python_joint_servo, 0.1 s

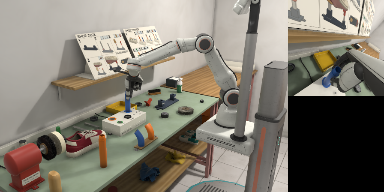R joints -34 25 89 -67 78 91, 667 235 181, 15 4 -99, 55 -84 5, 25, tips 21 45 176, 34 93 178, 9 89 178, -15 61 80, -31 59 73. Torso joints 465. Base. Camera -458 1506 762, 58 -75 -32, -79 -62 0
arm.servo_j([-0.595, 0.431, 1.557, -1.162, 1.354, 1.587])
arm.gripper.move(0.025)
arm.move_thumb(0.021, 0.045, 0.176)
arm.move_index(0.034, 0.093, 0.178)
arm.move_middle(0.009, 0.089, 0.178)
arm.move_ring(-0.015, 0.061, 0.080)
arm.move_little(-0.031, 0.059, 0.073)
torso.move(0.465)
base.move(0.000, 0.000, 0.000)

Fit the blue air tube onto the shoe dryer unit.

arm.servo_j([-0.597, 0.449, 1.578, -1.161, 1.320, 1.630])
arm.gripper.move(0.010)
arm.move_thumb(0.028, 0.095, 0.152)
arm.move_index(0.029, 0.064, 0.168)
arm.move_middle(0.008, 0.065, 0.167)
arm.move_little(-0.030, 0.059, 0.073)
